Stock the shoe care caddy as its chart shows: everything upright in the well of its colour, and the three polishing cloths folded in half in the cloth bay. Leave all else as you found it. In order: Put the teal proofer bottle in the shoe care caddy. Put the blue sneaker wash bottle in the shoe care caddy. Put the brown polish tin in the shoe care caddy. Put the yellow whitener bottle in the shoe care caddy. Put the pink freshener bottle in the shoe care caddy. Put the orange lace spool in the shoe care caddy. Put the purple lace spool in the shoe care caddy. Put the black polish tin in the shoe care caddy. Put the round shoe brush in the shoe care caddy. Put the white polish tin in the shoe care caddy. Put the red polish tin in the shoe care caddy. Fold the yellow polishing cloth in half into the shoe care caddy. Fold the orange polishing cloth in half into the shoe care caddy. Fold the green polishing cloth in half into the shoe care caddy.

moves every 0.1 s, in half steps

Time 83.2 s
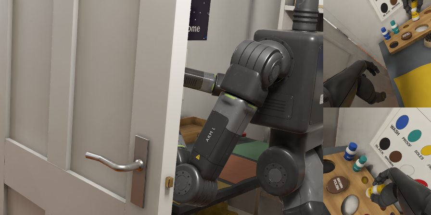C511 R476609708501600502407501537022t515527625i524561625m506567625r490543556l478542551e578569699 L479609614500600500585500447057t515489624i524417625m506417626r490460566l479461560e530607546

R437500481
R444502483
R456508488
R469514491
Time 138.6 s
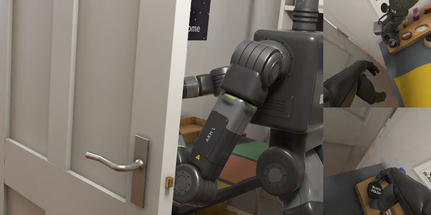C511 R460625666497600500401497513051t515512624i524576625m507578626r490543556l478542551e561562683 L479609614500600500585500447057t515489624i524417625m506417626r490460566l479461560e530607546

Rt500494500i500510500m500508500r500498504l500498503
Rt500497500l501497504
Rr500498507l500499503
Rr500499505l500500502
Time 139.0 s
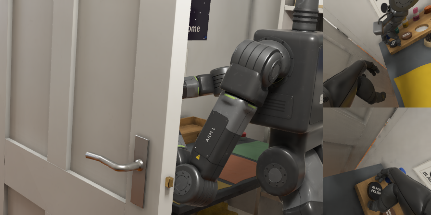C511 R460625666497600500401497513064t515507624i524586625m507586626r490541560l478540555e561562683 L479609614500600500585500447057t515489624i524417625m506417626r490460566l479461560e530607546

Rr500500504l500500502
Rr500500502
Rr500500502l500500502
Rr500500502l500500502
hold
R504494501t500503500i500499500m500498500l501499502
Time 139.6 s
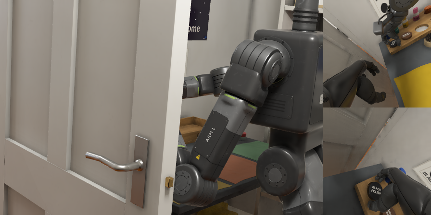C511 R460625666497600500401497513064t515507624i524586625m507586626r490540566l478540558e561562683 L479609614500600500585500447057t515489624i524417625m506417626r490460566l479461560e530607546

R504486501t500508500i499496500m500496499r500500499l501499500
R504472501t500501500i500499500m500499500r499500500l501500501
R502458500l500500501
R514450503r500500501
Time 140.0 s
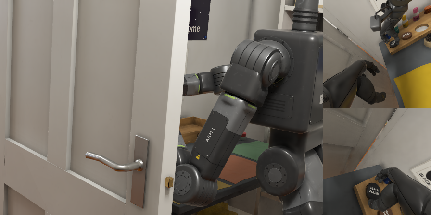C511 R461620666497600500401497513059t515511624i524584625m507584625r490540566l479539559e561561685 L479609614500600500585500447057t515489624i524417625m506417626r490460566l479461560e530607546

R535450508500502500500
R562462515500502498500
R584480520e557496573
R597492523499502498500
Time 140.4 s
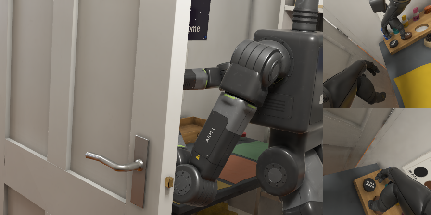C511 R470613669498600501401498514061t515509624i524585625m507585626r490540566l478539560e569559696 L479609614500600500585500447057t515489624i524417625m506417626r490460566l479461560e530607546

R603496524
R604500522499504496500
R604500522
R592512519
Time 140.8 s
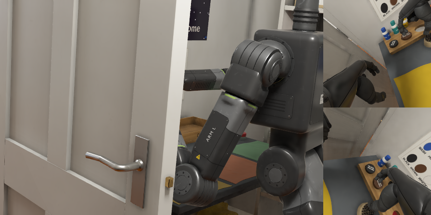C511 R490613673499600500401499516061t515509624i524585625m507585626r490540566l479539560e584560708 L479609614500600500585500447057t515489624i524417625m506417626r490460566l479461560e530607546

R570536516
R543556508499500498500e533520510
R520560503
R506550501
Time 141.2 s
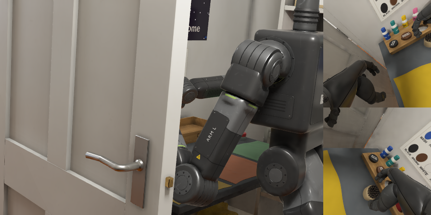C511 R500621675500600500401500516061t515509624i524585625m507585626r490540566l479539560e592564712 L479609614500600500585500447057t515489624i524417625m506417626r490460566l479461560e530607546

R500538498
R500522500
hold
hold
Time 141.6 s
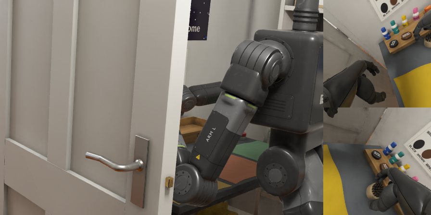C511 R500627675500600500401500516061t515509624i524585625m507585626r490540566l479539560e592567710 L479609614500600500585500447057t515489624i524417625m506417626r490460566l479461560e530607546

hold
hold
hold
R500498498
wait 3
Rt500505500i500495500m500495500
hold
Rt500505500i500495500m500495500
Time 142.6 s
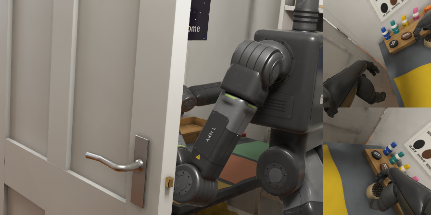C511 R500627675500600500401500516054t515512624i524581625m507581626r490540566l479539560e592567710 L479609614500600500585500447057t515489624i524417625m506417626r490460566l479461560e530607546

Rt500504500i500495500m500495500
Rt500504500i500495500m500494500
Rt500504500i500495500
Rt500504500i500495500m500494500
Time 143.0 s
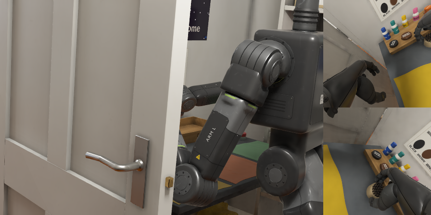C511 R500627675500600500401500516044t515516624i524576625m507575626r490540566l479539560e592567710 L479609614500600500585500447057t515489624i524417625m506417626r490460566l479461560e530607546

Rt500504500i500495500m500494500
Rt500499500i500495500m500499500
Ri500495500
Ri500494500
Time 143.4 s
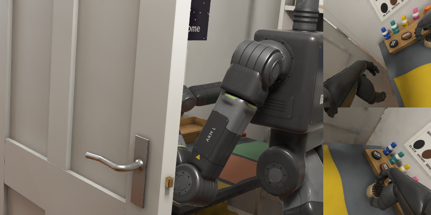C511 R500627675500600500401500516041t515516625i524571626m507573626r490540566l479539560e592567710 L479609614500600500585500447057t515489624i524417625m506417626r490460566l479461560e530607546

Rt500508499i499498500m500495499r500500499
Rt501515498i499497499m500493498r500500497l501500497
Rt501512499i499499499m500495499
R500498500t501511499i500497499m499495499r500500497
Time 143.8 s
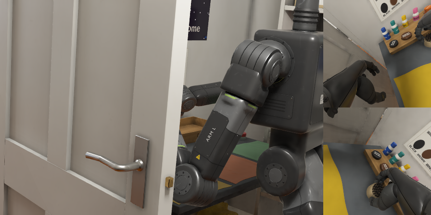C511 R500627675500600500401500516038t516518624i524570626m507572626r490540564l479539557e592567710 L479609614500600500585500447057t515489624i524417625m506417626r490460566l479461560e530607546

Rt500512498i499495499m499494498r500500497l501500497
Rt500513498m500493498r500500497
Rr500500497
Rt500513498r500500497l500500498
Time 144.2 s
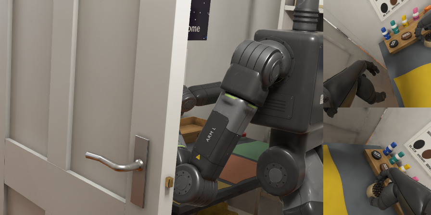C511 R499627675500600500401500516038t516518625i523570625m506572626r490540561l479539555e592567710 L479609614500600500585500447057t515489624i524417625m506417626r490460566l479461560e530607546

R502496499t500514498i500494499m500492498l500500498
R502492499r500501497
R502486499t500514497l500501498
R500476500t500515497
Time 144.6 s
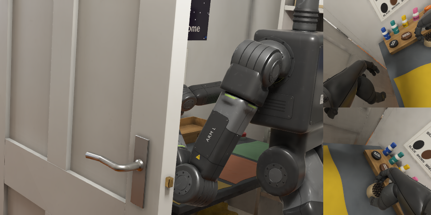C511 R500626675500600500401500516038t515518625i524570626m507572626r491541558l479539552e592566710 L479609614500600500585500447057t515489624i524417625m506417626r490460566l479461560e530607546

R502468500i499494498r499501499
R501458502m499491497l500501499
R504452507500502500500t501516497r499501499
R507454524500506498500r500501499
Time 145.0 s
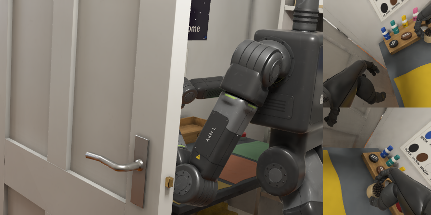C511 R500619675500600500401500517037t515518624i524570625m506572626r490542557l478541551e592563712 L479609614500600500585500447057t515489624i524417625m506417626r490460566l479461560e530607546

R512464544500512498500m500491497l500501500
R518478564500516500500t501517497i499493499r500501499e528482521
R522490575500518500500e536484523
R523498579500518500500m500490497e538486521
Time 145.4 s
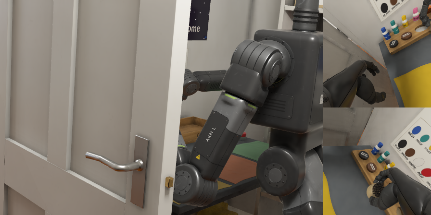C511 R502614686500600500403500526037t515518624i524569625m506572625r490543556l478542551e597560716 L479609614500600500585500447057t515489624i524417625m506417626r490460566l479461560e530607546

R523498579500518500500
R522498581502520500500
R522498581502520500500
R522498581500520500500
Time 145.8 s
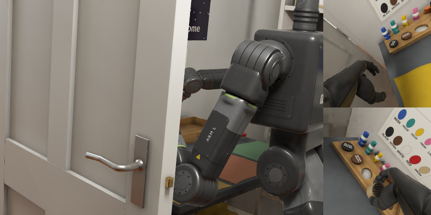C511 R507615702500600500408500538037t515518624i524569625m506572625r490543556l478542551e604558719 L479609614500600500585500447057t515489624i524417625m506417626r490460566l479461560e530607546

R521498577500518500500
R522498575500518498500
R519498570502516499500e521488509
R517500559502516500500e517488508
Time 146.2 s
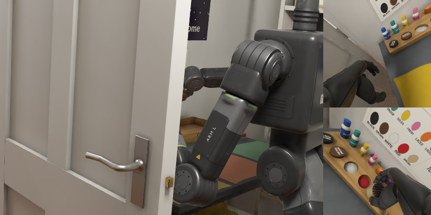C511 R511615717501600500413501549037t515518624i524569625m506572625r490543556l478542551e609557720 L479609614500600500585500447057t515489624i524417625m506417626r490460566l479461560e530607546

R514504553502514500500
R512512538500510500500
R507518522
R504522509500502500500
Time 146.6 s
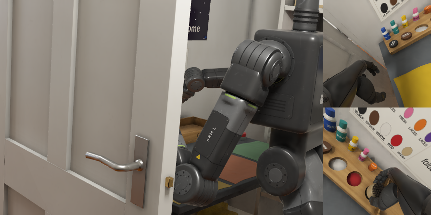C511 R513617725501600500417501555037t515518624i524569625m506572625r490543556l478542551e611557721 L479609614500600500585500447057t515489624i524417625m506417626r490460566l479461560e530607546

R501518502
hold
hold
hold
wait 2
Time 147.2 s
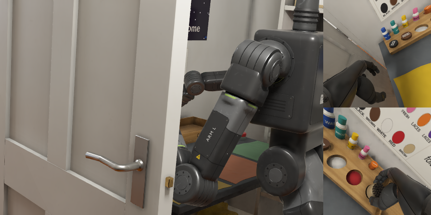C511 R513620726501600500417501555037t515518624i524569625m506572625r490543556l478542551e611558721 L479609614500600500585500447057t515489624i524417625m506417626r490460566l479461560e530607546

hold
hold
Rt500517496
R500498498
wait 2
R500500500
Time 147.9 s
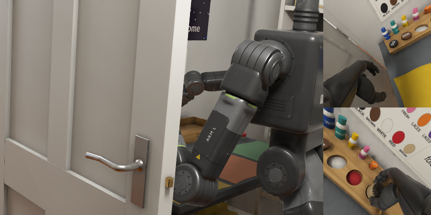C511 R513620726501600500417501555037t515518624i524569625m506572625r490543556l478542551e611558721 L479609614500600500585500447057t515489624i524417625m506417626r490460566l479461560e530607546

R498504500
R498506500
hold
R502504500
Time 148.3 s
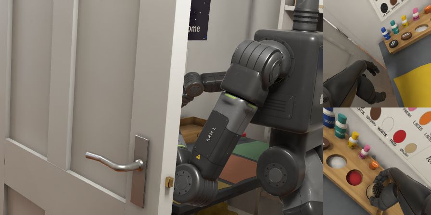C511 R512621726501600500417501555037t515518624i524569625m506572625r490543556l478542551e610558720 L479609614500600500585500447057t515489624i524417625m506417626r490460566l479461560e530607546

R502506499
R502508499
R500508498
R500510498
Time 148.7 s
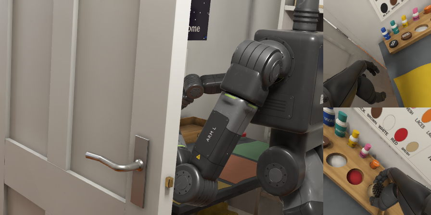C511 R513623726501600500417501555037t515518624i524569625m506572625r490543556l478542551e610559720 L479609614500600500585500447057t515489624i524417625m506417626r490460566l479461560e530607546

R500510498
hold
hold
hold
R500498498t500513498i499495499m501493498
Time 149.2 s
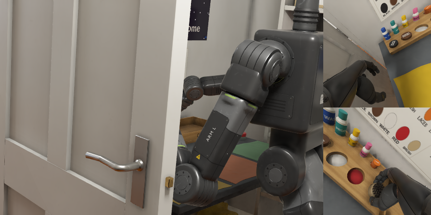C511 R513624726501600500417501555037t515518624i524569625m506572625r490543556l478542551e610560720 L479609614500600500585500447057t515489624i524417625m506417626r490460566l479461560e530607546

Rt500504500i500498500m500497500
Rt500499500i500501500m500501500
Rt500499500i500501500m499501500
Rt500499500i500502500m500502500
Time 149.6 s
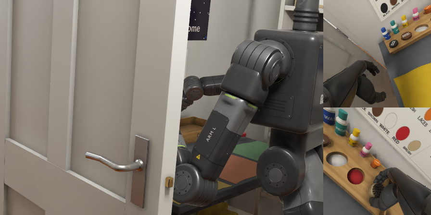C511 R513624726501600500417501555041t515516624i524571625m506574626r490543556l478542551e610560720 L479609614500600500585500447057t515489624i524417625m506417626r490460566l479461560e530607546

Rt500498500i500503500m500502500
Rt500495500i500507500m500506500r500499501l500499501
Rt500491500i500512500m500510500r500497503l500500503
Rt500494500r500498506l501498505
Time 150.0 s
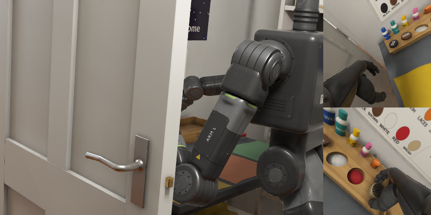C511 R513624726501600500417501555055t515510624i524580626m506581626r490541558l478541553e610560720 L479609614500600500585500447057t515489624i524417625m506417626r490460566l479461560e530607546

Rt500498500l500499503
Ri499502500r500500503l501498505
Rm500500499r500500502
Rr500500502l501499503
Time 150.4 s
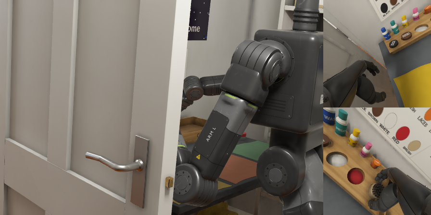C511 R513624726501600500417501555059t515510624i523584626m506584625r490540563l479539558e610560720 L479609614500600500585500447057t515489624i524417625m506417626r490460566l479461560e530607546

Rr500500502l500500502
Rr500500502
Rr500500502
Rr500500502
hold
Re503510497
Re507530489
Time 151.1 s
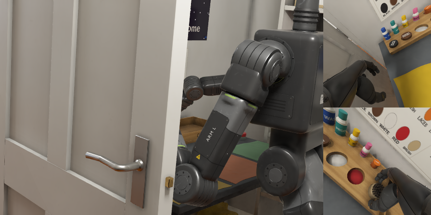C511 R512624726501600500417500555059t515510624i523584626m506584625r490540566l478539560e610561720 L479609614500600500585500447057t515489624i524417625m506417626r490460566l479461560e530607546

Re511550480
Re510558476
Re507560471
Re504560466
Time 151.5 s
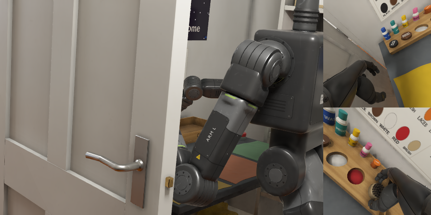C511 R513624726501600500417501555059t515510624i523584626m506584625r490540566l478539560e612571715 L479609614500600500585500447057t515489624i524417625m506417626r490460566l479461560e530608546

Re501560461
Re497558458
Re494558455
Re491556453
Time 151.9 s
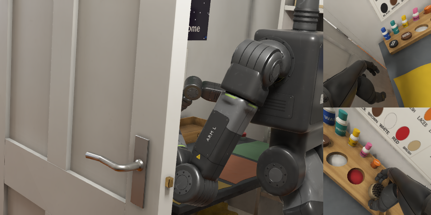C511 R513624726501600500417501555059t515510624i523584626m506584625r490540566l478539560e611582707 L479609614500600500585500447057t515489624i524417625m506417626r490460566l479461560e530607546

Re487554450
Re482552444
Re479548440
Re476544437
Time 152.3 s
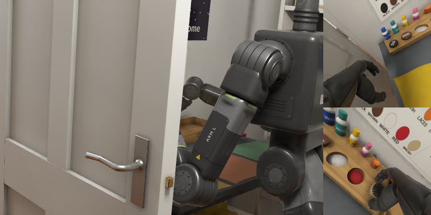C511 R513624726501600500417501555059t515510624i523584626m506584625r490540566l478539560e608592697 L479609614500600500585500447057t515489624i524417625m506417626r490460566l479461560e530607546

Re470540434
Re470532442
hold
R502498500
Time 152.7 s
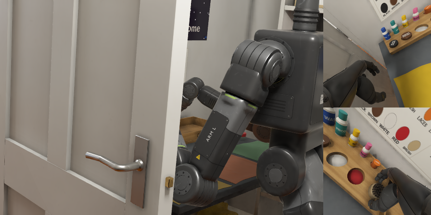C511 R512624726501600500417501555059t515510624i523584626m506584625r490540566l478539560e603598686 L479609614500600500585500447057t515489624i524417625m506417626r490460566l479461560e530607546

hold
hold
hold
R500490498t500498500i500502500m500502500
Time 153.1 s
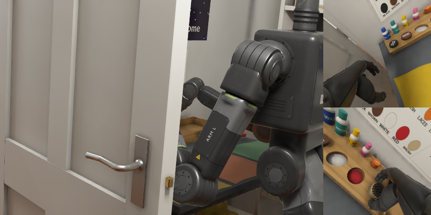C511 R513624726501600500417501555059t515510624i523584626m506584625r490540566l478539560e603598687 L479609614500600500585500447057t515489624i524417625m506417626r490460566l479461560e530607546

R500480498t500493500i500507500m500507500
R500464500
R502452500
R513440505500502500500
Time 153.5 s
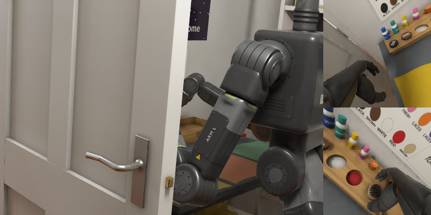C511 R513619726501600501417500555072t515504624i523590626m506590625r490540566l478539560e602597688 L479609614500600500585500447057t515489624i524417625m506417626r490460566l479461560e530607546

R528440511500506500500
R554458523500514500500
R577482532500518500500
R591498540500522500500
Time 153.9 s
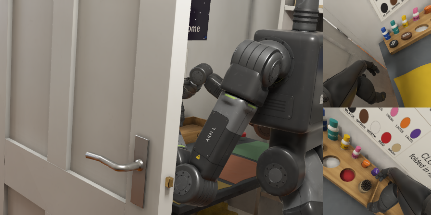C511 R519611729501600501420500560072t515503624i523591626m506591625r490540566l478539560e607597690 L479609614500600500585500447057t515489624i524417625m506417626r490460566l479461560e530607546

R593500540500522500500
R593500540500524500500
R591500540500522500500
R593500540500522500500e557510495
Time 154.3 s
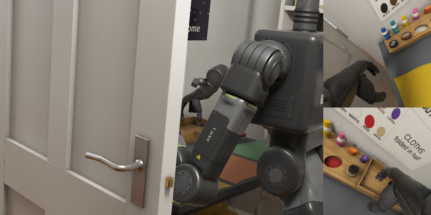C511 R540611738500600501432499573072t515503624i523591626m506591625r490540566l478539560e619599691 L479609614500600500585500447057t515489624i524417625m506417626r490460566l479461560e530607546

R594500538498522500500e555508492
R592500538498522500500
R589502539500522498500
R591502540500524498500
